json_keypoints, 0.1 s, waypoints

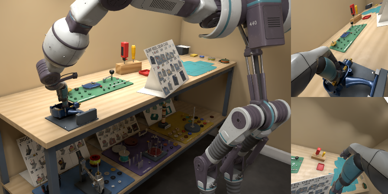R 597 68 567, 0 0 -100, 100 0 0, 119, tips 21 -14 152, 30 130 154, 6 130 155. L 307 795 53, 2 -15 -99, -99 16 -5, 0, tips 22 -50 153, 25 -67 155, 8 -55 84. Base. Camera -923 989 584, 83 -42 -37, -44 -90 3
{"right": {"points": [596.8, 67.5, 686.9, 527.6, 67.7, 566.8, 666.6, 67.4, 567.1], "thumb": [21.3, -13.6, 151.9], "index": [29.9, 129.6, 153.6], "middle": [5.8, 130.3, 154.5]}, "left": {"points": [304.4, 813.7, 171.3, 297.3, 797.0, 52.3, 317.0, 793.8, 53.2], "thumb": [21.8, -50.0, 152.9], "index": [24.9, -67.3, 155.0], "middle": [8.5, -54.6, 84.5]}, "base": [0.0, 0.0, 0.000]}

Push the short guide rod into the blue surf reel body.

{"right": {"points": [597.1, 67.5, 686.7, 527.7, 67.6, 566.6, 666.7, 67.6, 566.8], "thumb": [21.2, -13.5, 151.9]}, "left": {"points": [302.6, 811.8, 172.9, 296.1, 797.6, 53.5, 315.8, 794.0, 54.5], "thumb": [21.8, -53.6, 151.8], "index": [25.8, -63.6, 153.8], "middle": [8.5, -54.7, 84.2]}, "base": [-0.4, 0.3, 0.001]}
